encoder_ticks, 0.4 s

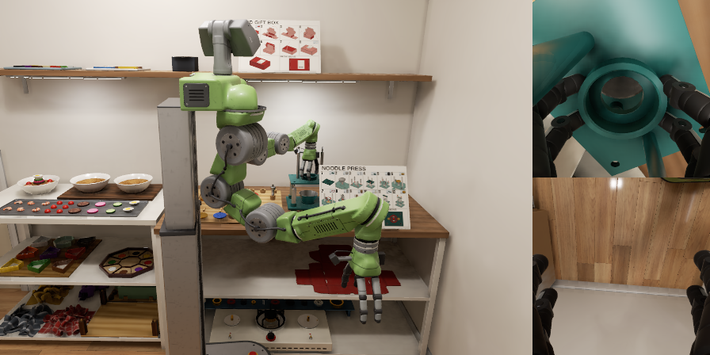R joints 37 -26 78 63 112 157 -15, 380 -421 926, 0 0 -100, 0 100 0, 126, tips 18 -74 147, 18 74 147, -18 74 147, -18 -74 147. L joints 46 34 47 20 136 126 -37, 482 613 943, 1 0 -100, 60 80 0, 63, tips 20 40 146, 18 -39 146, -18 -39 146, -18 41 147. Torso joints 715. Base. Camera 31 -1218 1522, 11 95 -30, 99 -12 1
2473,1756,2941,2767,3325,3834,1875,126,18,-74,147,18,74,147,-18,74,147,-18,-74,147,2575,2435,2588,2277,3599,3480,1623,63,20,40,146,18,-39,146,-18,-39,146,-18,41,147,715,0,0,2048

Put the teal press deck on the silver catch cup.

2475,1757,2940,2768,3327,3833,1875,126,18,-74,147,18,74,147,-18,74,147,-18,-74,147,2575,2430,2572,2286,3608,3462,1629,48,19,-1,132,20,19,118,-16,19,118,-16,-18,120,715,0,0,2048
